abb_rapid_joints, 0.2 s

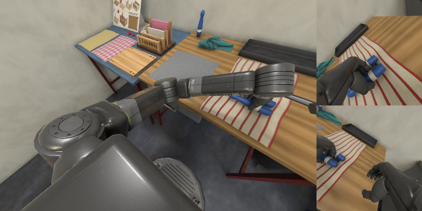R joints 87 71 -62 120 -108 75 -128, 498 -279 914, 0 17 -99, 100 -1 0, 42, tips 15 18 124, 21 75 126, 4 75 126, -12 76 122, -27 78 109. L joints 73 6 -61 94 30 -94 56, 547 -71 822, -1 -4 -100, -98 20 0, 20, tips 15 -28 124, 21 -64 125, 3 -62 125, -13 -62 121, -27 -59 110. Torso joints 171. Base. Head 40 49. Camera 140 48 1237, 35 42 -84, 63 -76 -12
T_ROB_R: MoveAbsJ [87.2,71.3,-61.8,120.2,-108.3,74.7,-127.6], vmax, fine, tool0;
T_ROB_R: g_MoveTo 42.0;
T_ROB_R: Set_thumb [15.2,18.4,124.2];
T_ROB_R: Set_index [21.2,75.4,125.6];
T_ROB_R: Set_middle [4.4,75.4,125.5];
T_ROB_R: Set_ring [-12.2,76.2,121.9];
T_ROB_R: Set_little [-27.2,77.6,109.2];
T_ROB_L: MoveAbsJ [73.3,5.6,-61.2,93.7,30.4,-93.7,56.1], vmax, fine, tool0;
T_ROB_L: g_MoveTo 19.9;
T_ROB_L: Set_thumb [15.2,-28.1,123.7];
T_ROB_L: Set_index [21.1,-64.5,125.2];
T_ROB_L: Set_middle [3.3,-61.6,125.5];
T_ROB_L: Set_ring [-12.8,-61.6,121.1];
T_ROB_L: Set_little [-27.1,-59.1,109.6];
Set_torso [171.0];
Set_base [0.0,0.0,0.0];
Set_head [40.2,49.5];

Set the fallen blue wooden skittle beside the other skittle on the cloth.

T_ROB_R: Set_thumb [15.1,18.5,124.2];
T_ROB_R: Set_index [21.1,75.4,126.0];
T_ROB_R: Set_middle [4.4,75.5,125.6];
T_ROB_R: Set_ring [-12.2,76.3,121.9];
T_ROB_R: Set_little [-27.2,77.8,109.2];
T_ROB_L: MoveAbsJ [73.0,5.5,-61.5,93.7,30.1,-93.6,56.2], vmax, fine, tool0;
T_ROB_L: g_MoveTo 5.3;
T_ROB_L: Set_thumb [16.4,-41.0,120.0];
T_ROB_L: Set_index [20.1,-56.6,123.1];
T_ROB_L: Set_middle [4.1,-56.0,123.4];
T_ROB_L: Set_ring [-12.8,-61.9,121.0];
T_ROB_L: Set_little [-27.0,-59.2,109.6];
Set_base [-0.1,0.1,0.0];
